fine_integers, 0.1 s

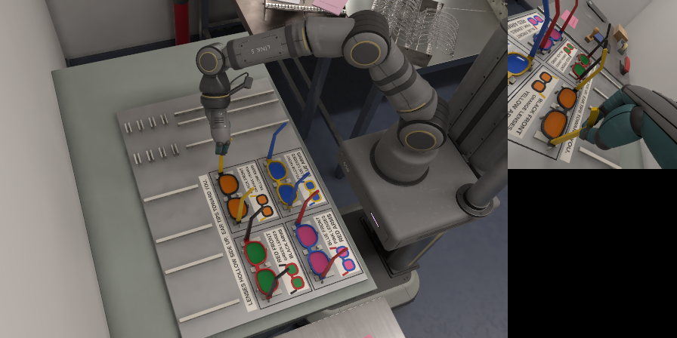R 483 -135 128, 0 0 -100, 25 97 0, 0, tips 12 35 104, 14 44 105, 5 38 52. Base. Camera 715 460 1088, -25 -46 -85, -93 35 9
48289,-13511,12775,-3946,-31162,-22,0,1176,3458,10374,1396,4441,10468,540,3793,5237,0,0,0

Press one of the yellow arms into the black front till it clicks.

48258,-13495,12825,-3950,-31140,0,54,1231,4100,10129,1496,3792,10219,540,3791,5220,-16,-1,0
